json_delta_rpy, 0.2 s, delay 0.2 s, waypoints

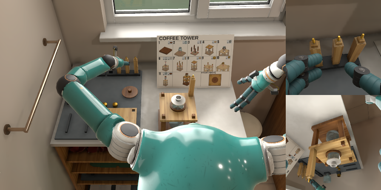R 328 -171 1133, 14 53 -84, -97 24 0, 126, tips 0 -75 146, 12 74 147, -12 74 147. L 677 384 966, 76 -8 -65, -10 -100 1, 32, tips 0 25 145, 12 -24 147, -12 -24 146. Base. Camera -471 95 1971, 67 10 -74, 11 -99 -4

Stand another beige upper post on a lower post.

{"right": {"position": {"x": -0.2, "y": 0.3, "z": 0.5}, "rotation": {"roll": 0.0, "pitch": -0.2, "yaw": 0.0}}, "left": {"position": {"x": 28.3, "y": 30.7, "z": -20.9}, "rotation": {"roll": -0.1, "pitch": -0.8, "yaw": 10.5}, "thumb": {"thumb_x": 0.0, "thumb_y": 0.6, "thumb_z": -0.1}, "index": {"index_x": 0.0, "index_y": -0.8, "index_z": 0.0}, "middle": {"middle_x": 0.0, "middle_y": 0.1, "middle_z": 0.0}}, "base": {"forward": 0.0, "left": -0.5, "turn_left": 0.0}}
